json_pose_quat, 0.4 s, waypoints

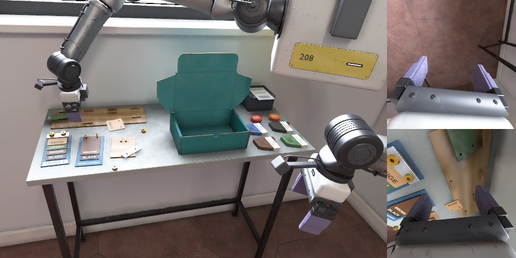R 150 -764 885, -26 -6 -96, -88 -40 26, 92. L 443 -36 963, 2 -16 -99, -100 -9 0, 94. Base. Camera 900 -199 1395, -82 -16 -54, -25 97 8
{"right": {"position": [0.150, -0.764, 0.885], "rotation": [0.097, 0.830, -0.541, -0.092], "gripper": 0.092}, "left": {"position": [0.443, -0.036, 0.963], "rotation": [0.053, 0.735, -0.673, 0.059], "gripper": 0.094}, "base": [0.000, 0.000, 0.000]}

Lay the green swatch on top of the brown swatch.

{"right": {"position": [0.130, -0.826, 0.875], "rotation": [0.086, 0.565, -0.820, -0.029]}}
